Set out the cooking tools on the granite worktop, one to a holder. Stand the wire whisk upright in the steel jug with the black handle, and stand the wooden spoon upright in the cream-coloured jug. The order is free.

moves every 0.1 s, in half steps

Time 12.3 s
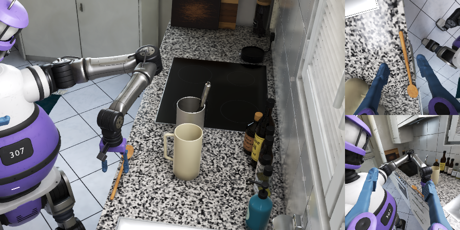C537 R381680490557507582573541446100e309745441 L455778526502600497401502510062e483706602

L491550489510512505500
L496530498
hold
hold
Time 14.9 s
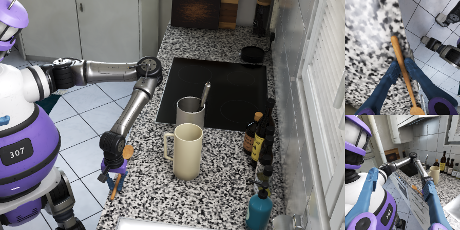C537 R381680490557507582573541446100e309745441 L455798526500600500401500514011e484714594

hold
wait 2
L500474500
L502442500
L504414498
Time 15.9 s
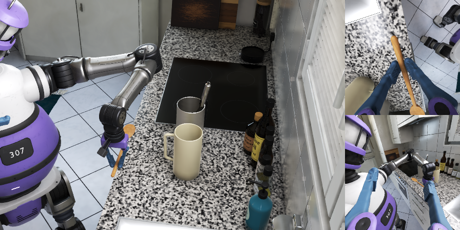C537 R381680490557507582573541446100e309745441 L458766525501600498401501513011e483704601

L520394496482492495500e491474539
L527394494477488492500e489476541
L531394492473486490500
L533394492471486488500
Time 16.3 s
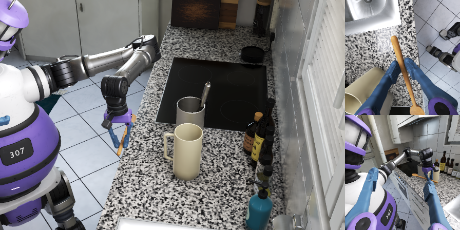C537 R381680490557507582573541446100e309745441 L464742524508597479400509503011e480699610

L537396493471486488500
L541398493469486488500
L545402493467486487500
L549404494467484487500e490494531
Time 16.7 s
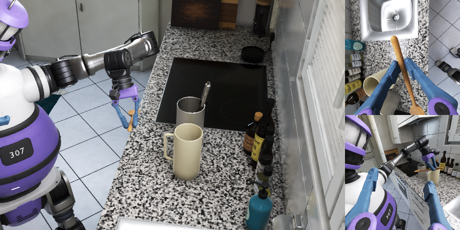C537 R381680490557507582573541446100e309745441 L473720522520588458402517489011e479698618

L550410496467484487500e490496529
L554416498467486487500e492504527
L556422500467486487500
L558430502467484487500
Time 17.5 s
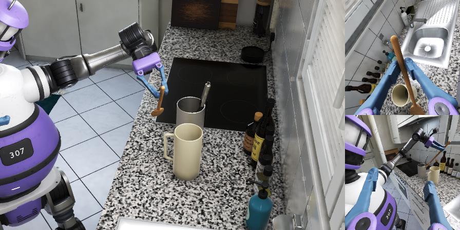C537 R381680490557507582573541446100e309745441 L498691524546554430412521458011e476703630

L540480507483492493500
L520490504
hold
L500500500
hold
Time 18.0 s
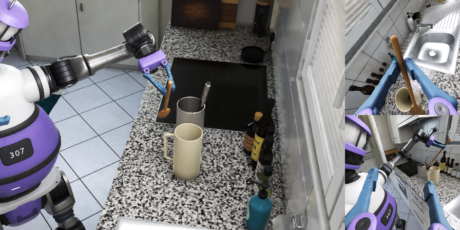C537 R381680490557507582573541446100e309745441 L502689524549549428413521455011e475705632

L504500500498500500500
L524494506494498498500
L547488514488498497500
L565490521480496494500
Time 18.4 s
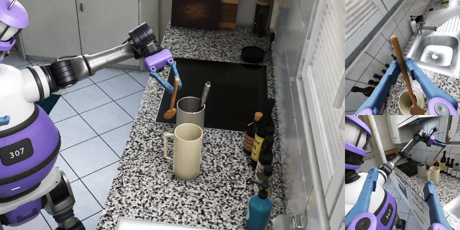C537 R381680490557507582573541446100e309745441 L509687526551543426414519452011e475707633

L572500526477496492500
L564522527477496492500
L550544524480496494500
L531566518486498497500
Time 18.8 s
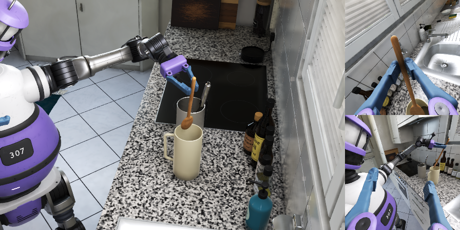C537 R381680490557507582573541446100e309745441 L522694531555528421417515447011e472715641

L513580515490498497500
L503586516490500499500
L499586516490500499500
L499586516490500499500e469534532
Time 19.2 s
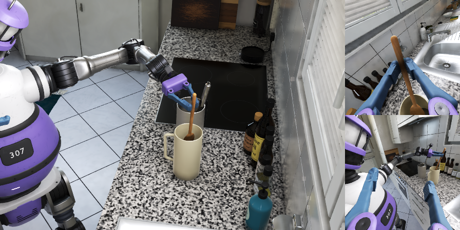C537 R381680490557507582573541446100e309745441 L523713535556521420417512445011e465723650

L497586514490500501500
L499586510490500501500
L499588508494500500500
L500572504
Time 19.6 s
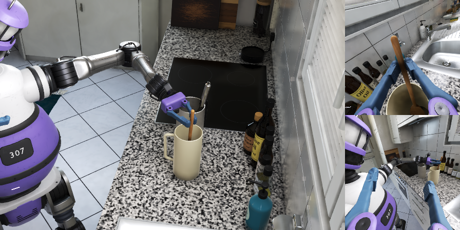C537 R381680490557507582573541446100e309745441 L523731537556516419417509445011e460729655

L500552498
L500536498
L500524498
L500512500
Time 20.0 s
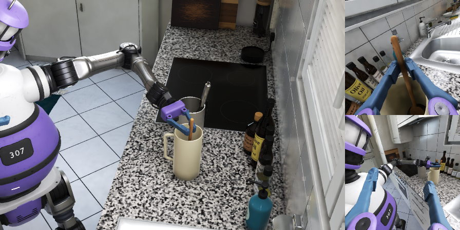C537 R381680490557507582573541446100e309745441 L523738537556516419417509445011e460731655

hold
hold
hold
L500500500498500500540
L500500500498500500540
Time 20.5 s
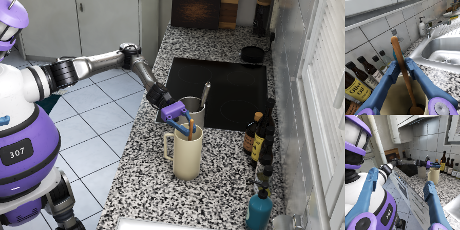C537 R381680490557507582573541446100e309745441 L522739537556516419417508445019e460731655

L500498500500500500540
L500500500500500500525
hold
hold
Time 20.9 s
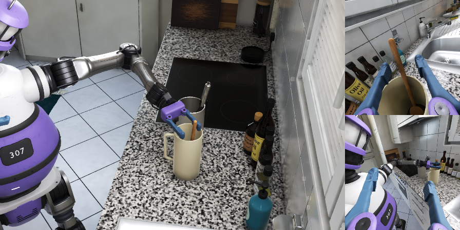C537 R381680490557507582573541446100e309745441 L522739537556515419417508445055e460731655

L493498513
L477492534
L460484557500500500525e442508550
L448476576e421500560
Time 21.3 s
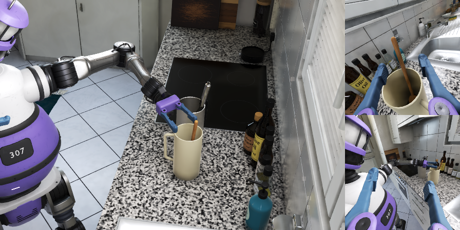C537 R381680490557507582573541446100e309745441 L516736546556516419417508444079e453733661

L443470584502502500531e407482567
L441466586e401452561
L448468574e406430551
Re500498500 L460474555e421416534
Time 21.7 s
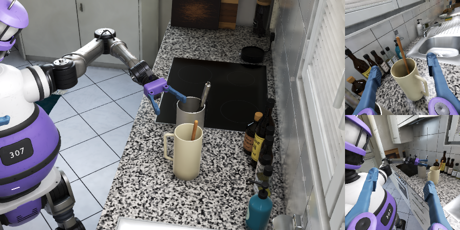C537 R381680490557507582574541446100e309745441 L505729564556516419417509445100e432724674

L475482534e451428514
L489492513e477466506
Le494492504
Le502498498
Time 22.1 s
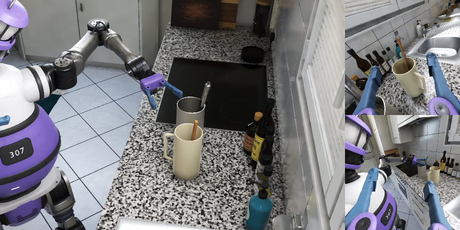C537 R381680490557507582573541446100e309745441 L502728567555516418417509445100e425714677

Le502500498
Le502500498
Le502500498
Le500500500
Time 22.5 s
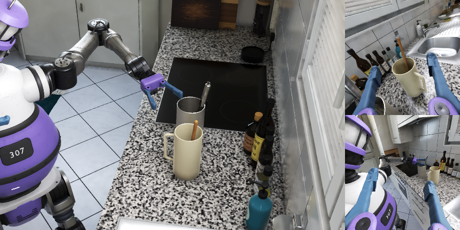C537 R381680490557507582573541446100e309745441 L502728566555516418417509445100e425714676

Le500500500
Le500500500
hold
hold
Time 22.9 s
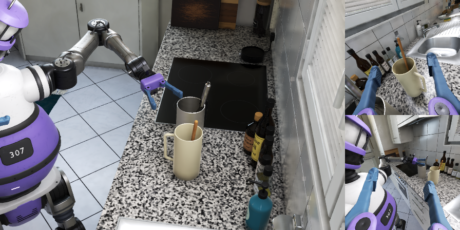C537 R381680490557507582573541446100e309745441 L502728566555516418417509445100e425714676

hold
hold
hold
hold
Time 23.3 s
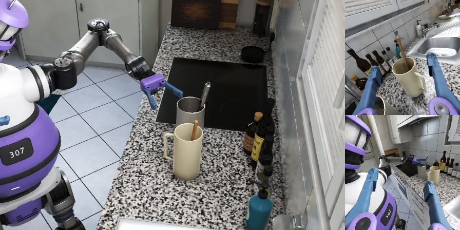C537 R381680490557507582573541446100e309745441 L502728566555516418417508445100e425714676

done
